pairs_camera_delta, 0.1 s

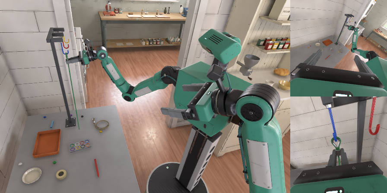R -471 -217 1101, -95 27 -17, -31 -58 76, 14. L 93 7 532, -69 -4 72, 61 -56 56, 110. Base. Camera 1898, 8 -80 -59

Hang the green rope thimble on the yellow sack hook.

R: position x=+7 y=-4 z=+0 rotation rx=+2.2 ry=+4.0 rz=-5.1 grip=-14 | L: position x=+0 y=+0 z=+0 rotation rx=+0.0 ry=+0.0 rz=+0.0 | base forward=+0 left=+0 turn_left=+0.0
